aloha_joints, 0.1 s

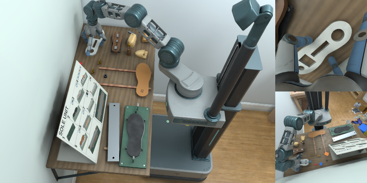R joints 42 -17 52 61 0 67 -17, 642 -325 29, 0 0 -100, 99 -15 0, 70, tips 0 -44 157, 124 0 138, 0 45 157, -124 0 138. Torso joints 572. Base. Camera 364 986 1357, -1 -58 -81, -100 -7 7
[0.728, -0.291, 0.904, 1.064, 0.000, 1.175, -0.291, 0.44, 0.000, -0.044, 0.157, 0.124, 0.000, 0.138, 0.000, 0.045, 0.157, -0.124, 0.000, 0.138, 0.572, 0.000, 0.000, 0.000]

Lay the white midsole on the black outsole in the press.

[0.730, -0.293, 0.908, 1.072, -0.001, 1.161, -0.290, 0.43, 0.000, -0.044, 0.157, 0.124, 0.000, 0.139, 0.000, 0.045, 0.157, -0.125, 0.000, 0.138, 0.572, 0.000, 0.000, 0.000]
